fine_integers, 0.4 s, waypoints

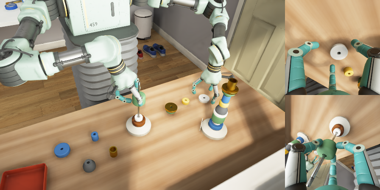R 465 -15 169, 13 34 -93, -98 -12 -18, 43, tips 0 -37 146, 17 10 143, -26 18 146. L 453 390 26, 0 0 -100, 99 -14 0, 95, tips 0 62 146, 42 -24 146, -49 -28 146. Camera 991 -264 724, -65 35 -68, 46 89 2
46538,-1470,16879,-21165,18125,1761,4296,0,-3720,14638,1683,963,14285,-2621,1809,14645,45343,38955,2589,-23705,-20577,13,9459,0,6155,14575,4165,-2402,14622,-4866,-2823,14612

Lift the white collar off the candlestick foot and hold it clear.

46573,-1451,22767,-23339,19986,462,2798,0,-3014,14421,1677,948,14290,-1965,758,14337,44955,33474,9185,-24225,-20854,326,8914,0,5228,14677,4464,-2546,14647,-4566,-2628,14675
